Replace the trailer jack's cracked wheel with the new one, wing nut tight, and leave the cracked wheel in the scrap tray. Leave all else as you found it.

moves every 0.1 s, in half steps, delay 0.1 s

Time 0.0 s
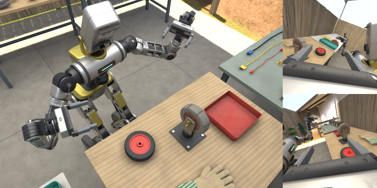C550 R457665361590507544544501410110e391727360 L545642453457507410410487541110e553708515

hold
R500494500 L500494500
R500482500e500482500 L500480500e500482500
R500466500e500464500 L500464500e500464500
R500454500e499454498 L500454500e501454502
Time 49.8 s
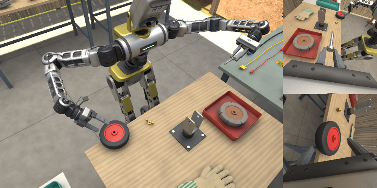C550 R460715372581557483555418488110e388676448 L631671459436557449438500578023e621666537

hold
hold
R500500500
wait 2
R515510495
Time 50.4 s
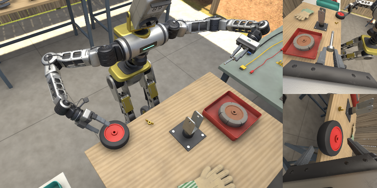C550 R460717372580557483556418489110e388677447 L631671459436557449438500578023e621666537

R531518490501500502500
R536524492
R534524493
R534518493
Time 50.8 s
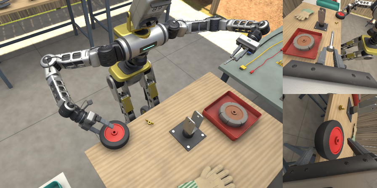C550 R467721371580558483556418488110e388676441 L631671459436557449438500578023e621666537

R532508492
R522486495e502502486
R510464498
R506452499
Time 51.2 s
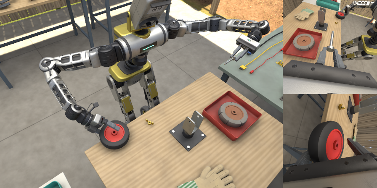C550 R472722369580558483556418488110e388676437 L631672459436557449438500578023e621666537

R507450501
R506456499
R504466498
R502482499
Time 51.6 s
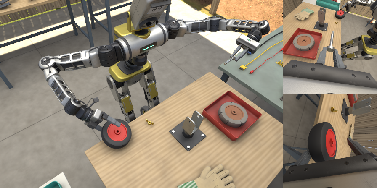C550 R474712369580558483556418488110e388674437 L631671459436557449438500578023e621666537

hold
hold
hold
R500498500500500500460
R500498500500500500460
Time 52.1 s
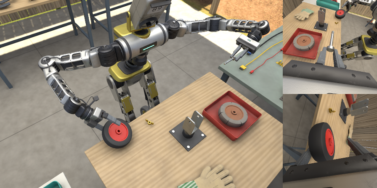C550 R474709369580558483556418488110e388674437 L631671459436557449438500578023e621666537

R500500500500500500460
R500500500500500500460
R500500500500500500460
R500500500500500500490
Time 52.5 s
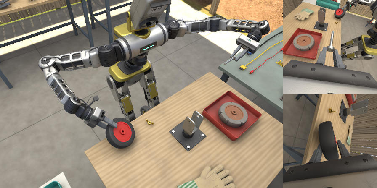C550 R474709369580557483556418488043e388674437 L631671459436557449438500578023e621666537

R502492499500500500490
R504478498500500500490
R510466498
R521462497
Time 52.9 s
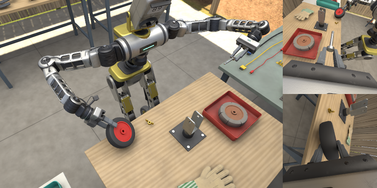C550 R474708369580558483557419488044e388673437 L631671459436557449438500578023e621666537

R523464496
R518472496
R512484497
R505492498
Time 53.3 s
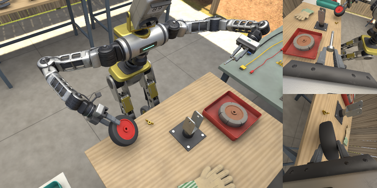C550 R478701368580558483557419488044e389671433 L631671459436557449438500578023e621666537

R502494499
hold
hold
hold
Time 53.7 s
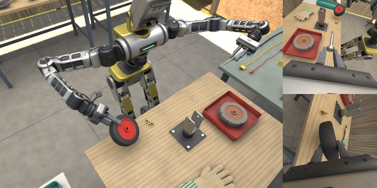C550 R479700368580558483557418488044e389671432 L631671459436557449438500578023e621666537

R521484493505508496500 L496504491
R545466482510518493500 L489506481
R567452474516524493500e516482440 L488510473503500501500
R582442467520530491500e529480419 L483512468
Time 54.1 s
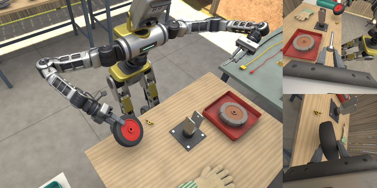C550 R486695365579557479553418478044e390669428 L630672456436557449438500578023e622667536

R591434463524534489500e541478407 L479516459501500502500
R593434464525536488500e554480401 L477518455502500504500
R595430468525538487500 L476518452
R592432476526542486500 L473518451503500501500e505502473
